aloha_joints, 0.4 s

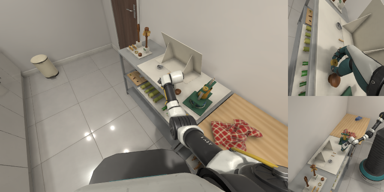R joints 37 1 56 -14 -56 2, 639 -290 56, -1 -24 -97, 100 -5 0, 20, tips 16 30 124, 25 65 125, 5 65 125, -10 40 60, -21 40 54. Torso joints 410. Base. Camera 71 -11 705, 60 -6 -80, -10 -99 0
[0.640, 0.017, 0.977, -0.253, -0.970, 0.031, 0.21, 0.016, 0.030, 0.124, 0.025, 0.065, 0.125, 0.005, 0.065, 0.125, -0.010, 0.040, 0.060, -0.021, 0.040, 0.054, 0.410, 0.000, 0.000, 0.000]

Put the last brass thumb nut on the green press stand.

[0.628, 0.180, 1.284, 0.096, -1.224, -0.307, 0.06, 0.018, 0.060, 0.111, 0.022, 0.048, 0.119, 0.005, 0.050, 0.118, -0.010, 0.041, 0.058, -0.021, 0.040, 0.053, 0.410, 0.000, 0.000, 0.000]
